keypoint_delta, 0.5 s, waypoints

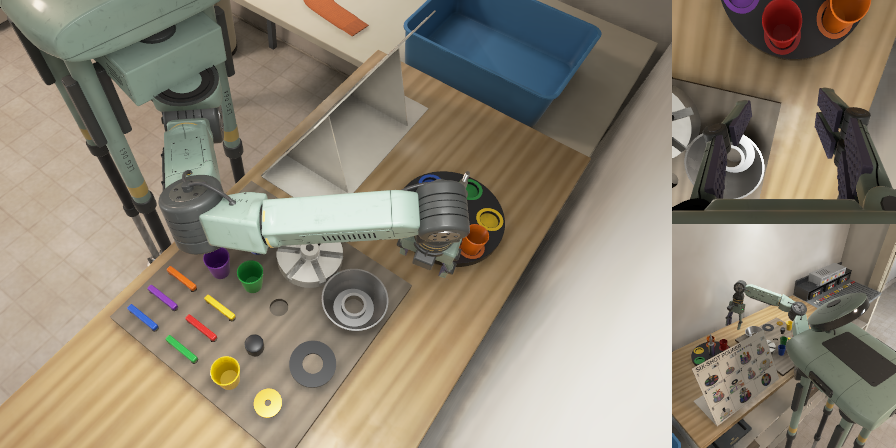R 192 812 439, 11 96 24, 92 0 -40, 66. Base. Camera 1826, 3 85 53, 100 -4 0

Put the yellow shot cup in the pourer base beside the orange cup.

R386509431499498505499499504 B500500500
